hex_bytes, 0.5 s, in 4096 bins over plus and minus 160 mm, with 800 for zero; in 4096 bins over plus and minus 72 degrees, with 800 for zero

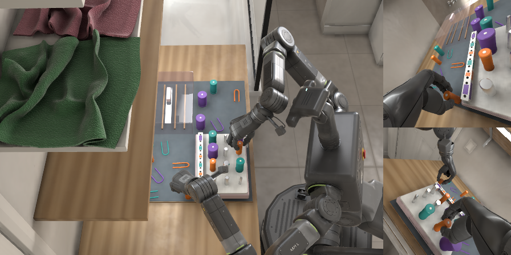R 132 1352 818, -4 100 -1, -94 -4 -33, 13, tips 14 32 124, 23 59 125, 6 61 126, -10 43 56, -22 42 51. L -58 1412 674, 0 100 0, 63 0 -77, 15, tips 15 -31 125, 24 -61 125, 6 -61 126, -10 -40 66, -21 -40 59. Base. Camera 2328, -3 83 55, 100 3 0

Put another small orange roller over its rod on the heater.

7FD7F38D5800800800D637F776A82980B84F80F806859825800800800800800800800800800800800800FF280C79C7D97F68387F58018397E48017FF7DA7FD8007DA800800800
